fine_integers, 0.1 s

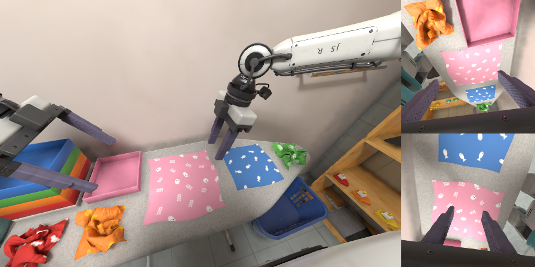R 419 -144 1039, 0 26 -97, -100 0 0, 60. L 412 166 1090, -3 -54 -84, 100 -9 2, 128. Base. Head -15 42. Camera 151 -22 1362, 72 -19 -67, -26 -97 0
41865,-14394,103934,-20845,20782,2686,5993,41179,16556,108973,19902,18092,-5587,12800,0,0,0,-2624,7303

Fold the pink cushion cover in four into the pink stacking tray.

41855,-14390,103914,-20841,20777,2699,5993,41537,14217,107277,20225,19000,-4937,12800,-14,8,0,-2637,7292
